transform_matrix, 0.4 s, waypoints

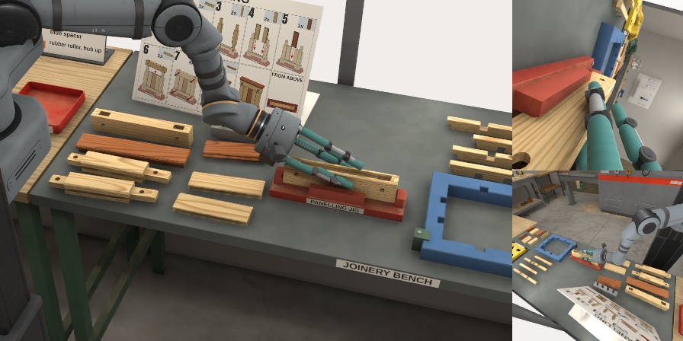R 424 -585 877, 0 -93 -37, 86 -19 48, 36. Base. Camera -831 -689 1914, 75 18 -64, 25 -97 3
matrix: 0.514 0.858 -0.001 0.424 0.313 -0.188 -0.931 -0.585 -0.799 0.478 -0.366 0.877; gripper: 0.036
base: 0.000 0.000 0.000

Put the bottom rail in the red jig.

matrix: 0.514 0.858 0.000 0.424 0.314 -0.188 -0.931 -0.585 -0.798 0.478 -0.366 0.867; gripper: 0.025
